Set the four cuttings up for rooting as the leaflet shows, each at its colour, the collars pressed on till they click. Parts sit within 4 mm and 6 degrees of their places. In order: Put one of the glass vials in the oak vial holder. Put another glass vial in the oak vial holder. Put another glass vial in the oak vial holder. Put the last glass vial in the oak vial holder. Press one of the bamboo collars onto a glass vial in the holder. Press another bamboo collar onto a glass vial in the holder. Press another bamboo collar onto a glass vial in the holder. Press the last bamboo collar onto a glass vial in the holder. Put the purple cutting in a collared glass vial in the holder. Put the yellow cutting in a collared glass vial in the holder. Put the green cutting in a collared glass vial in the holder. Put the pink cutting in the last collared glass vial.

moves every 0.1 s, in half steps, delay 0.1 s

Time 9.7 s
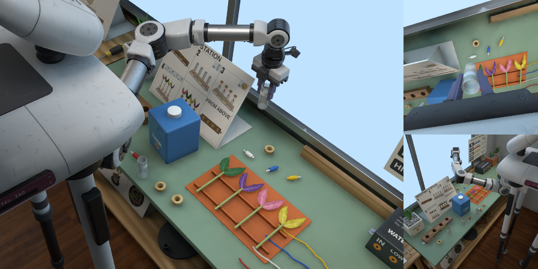C547 R566722503501600501566500425031e476676506

B489510500
B482518499
B475526499
B469532499
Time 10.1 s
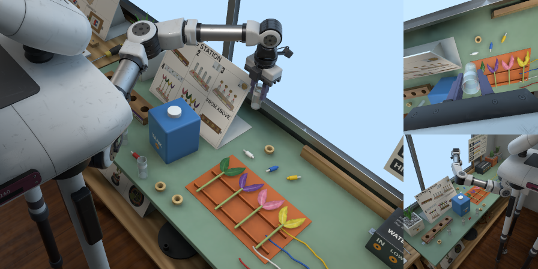C547 R556723503501600501566500425031e466676506

B465535499
B463537499
B462538499
B462538499
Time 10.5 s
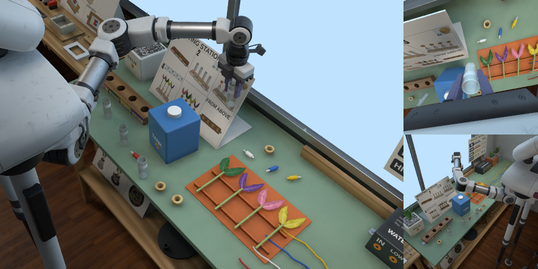C547 R537722504501600501566500425031e449676507

B465536499
B469532499
B474526499
B481519499
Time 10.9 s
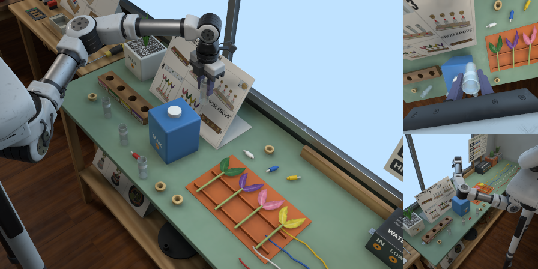C547 R514722505501600501566500425031e424676508

B488512499
hold
hold
hold
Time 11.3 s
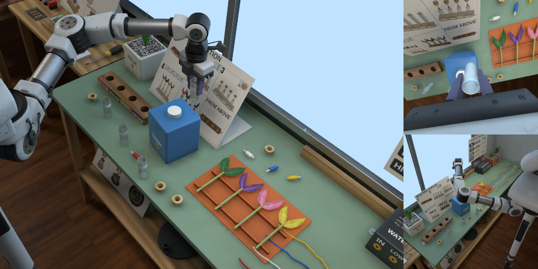C547 R510722505501600501566500425031e420676509

hold
hold
R485500515
R468504535
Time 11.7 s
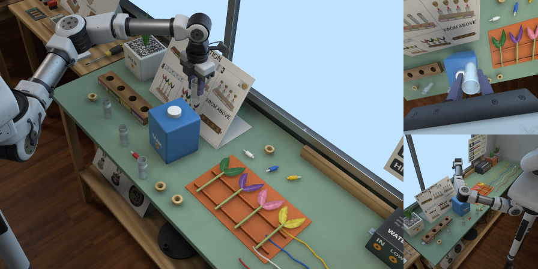C547 R510722505501600501566500425031e420676509

R446506558
R429508573
R417516584
R413528587
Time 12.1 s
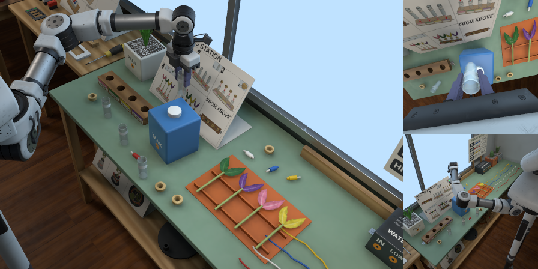C547 R494725521502600501566500425031e404679512

R416550580
R420570567498500502500
R426586558
R431594551
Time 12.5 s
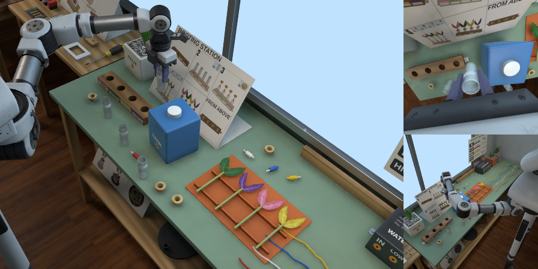C547 R477739536501600500566499425031e389687514

R435592544500498500500
R444584538
R459564529
R471540520
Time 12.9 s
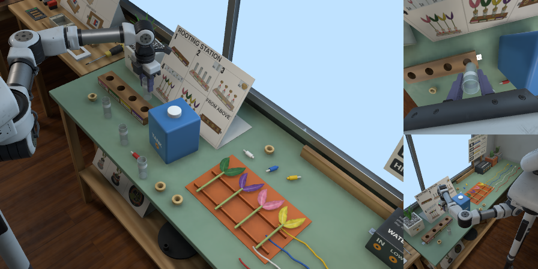C547 R465757544501600500566499425031e379696513

R485518509
hold
R500500500500500502500
hold
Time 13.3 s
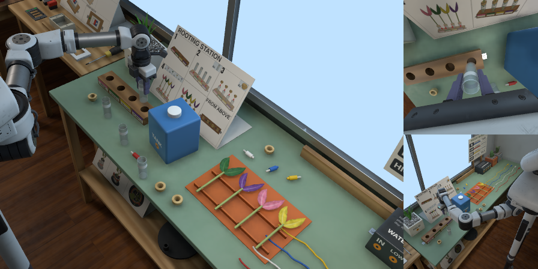C547 R463759545500600500566500425031e378697513

R500502500
R500516498
R502532498
R504544497
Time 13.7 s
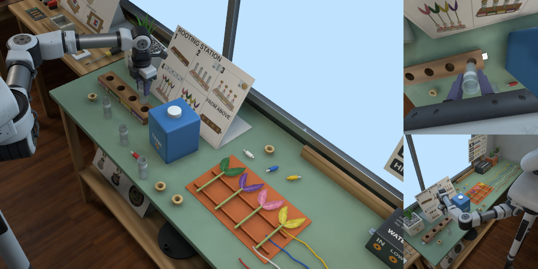C547 R463762545500600500566500425031e378697513

R504548497
R502538498
R500526500
R500526500
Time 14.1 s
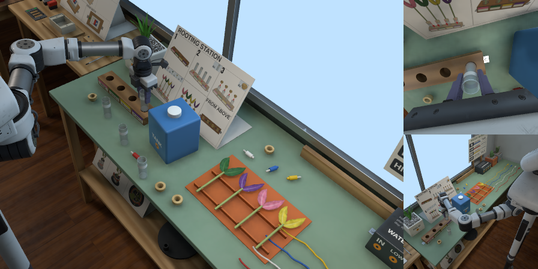C547 R463771545500600500566500425031e379702513

R500530500
R500532500
R500528500
R500516500
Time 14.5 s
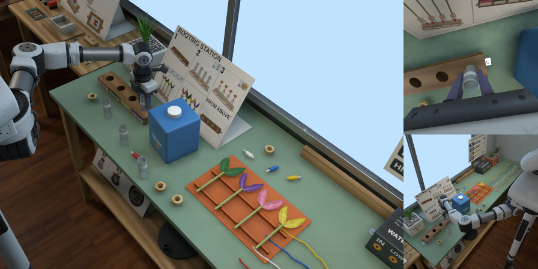C547 R463778545500600500566500425031e380706513

hold
R500506500
hold
R500506500500500500525
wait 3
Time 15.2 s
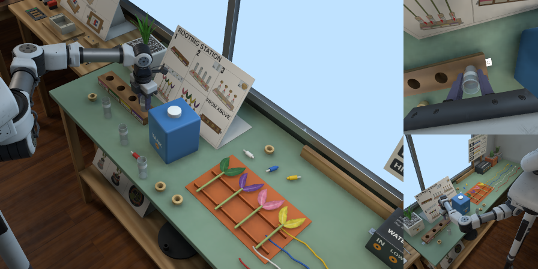C547 R463778545500600500566500425036e380706513

hold
hold
R500496500
R500478500
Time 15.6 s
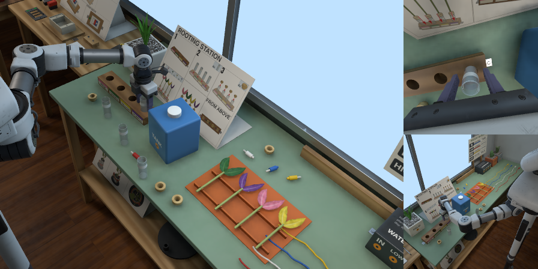C547 R463779545500600500566500425056e380706513

R500454500
R500436498
R497430495
R485446475
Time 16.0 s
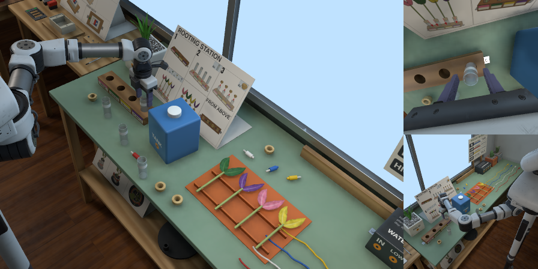C547 R463768544500600500566500425056e378699513

R471466449e454488493
R457486419
R451494396
R460494380
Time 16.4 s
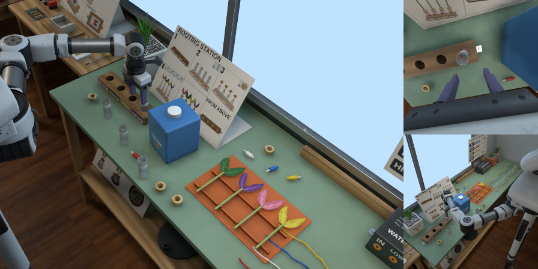C547 R456761531500600500566500425056e366697510

R477492374
R505492373
R528492374e533500512
R544496375e561508520
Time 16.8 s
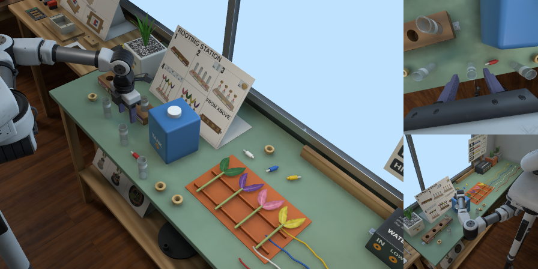C547 R453760507501600501566500425056e362695509

R549504378
R547512387
R541520400
R530520425500500500500
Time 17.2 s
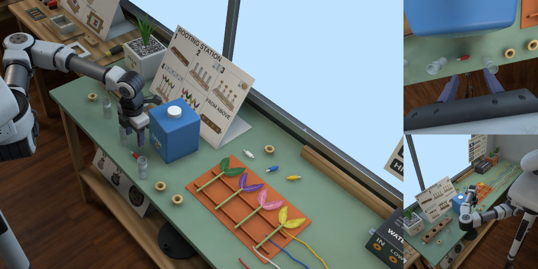C547 R464761478500600500566500425056e383697514

R519516451
R509508476
hold
R500500500
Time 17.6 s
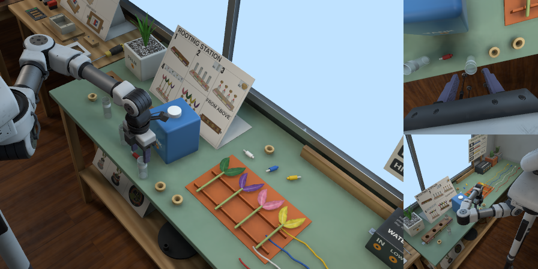C547 R468763469500600501566500425056e390698515

hold
R500504500
R503518504
R505536507
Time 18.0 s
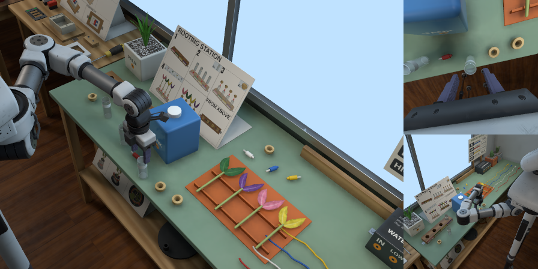C547 R468764469500600500566500425056e390699515

R503552505
R502560502e504538497
R502554500
R500540500
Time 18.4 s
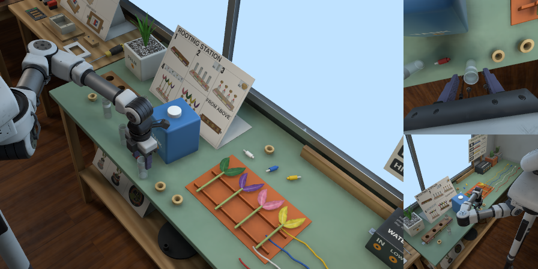C547 R468774470500600500566500425056e390704514

R500522500
hold
hold
R498500500500500500460
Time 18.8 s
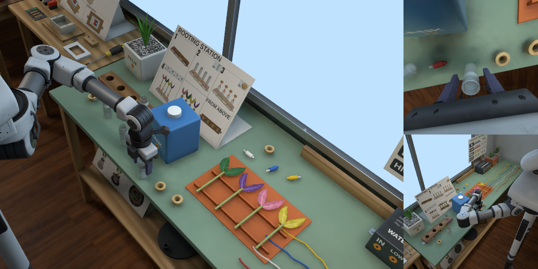C547 R469780470500600500566500425056e391707514

R498500500500500500460
R500502500500500500460
hold
R500500500500500500460
R500500500500500500461
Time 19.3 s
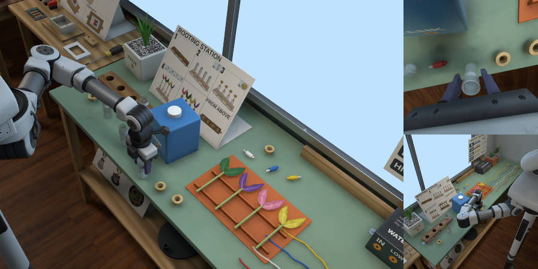C547 R469780470500600500566500425032e390707514

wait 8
R502500500
hold
hold
hold
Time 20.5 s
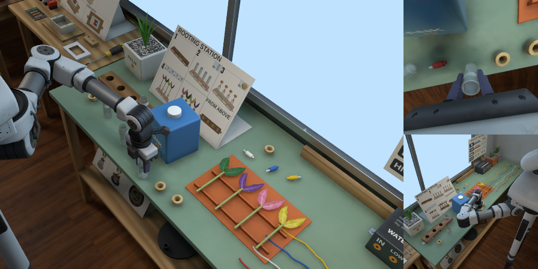C547 R469780470500600500566500425031e391707514

R500480500
R500460502
R494444520500498500500
R485434540498496500500
